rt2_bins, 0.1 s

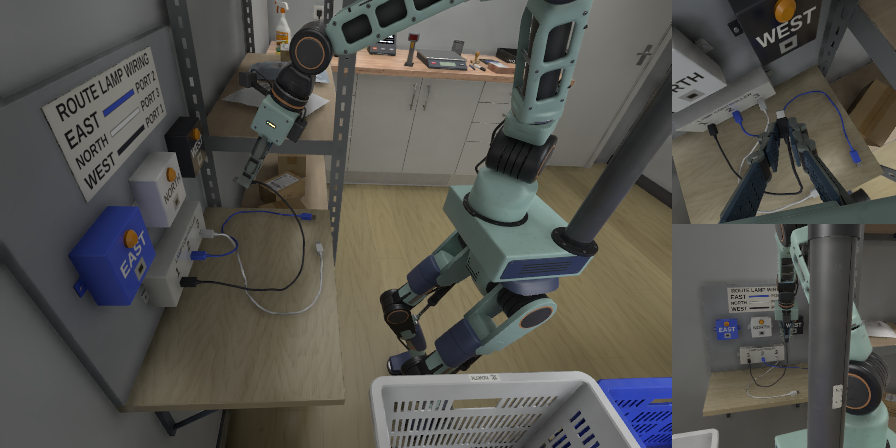R 603 -39 1065, 44 -15 -89, -32 -95 0, 15. Base. Camera 548 580 1426, -17 -76 -62, -98 16 7

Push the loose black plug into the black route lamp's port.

0 132 116 133 128 128 138 255 128 128 128
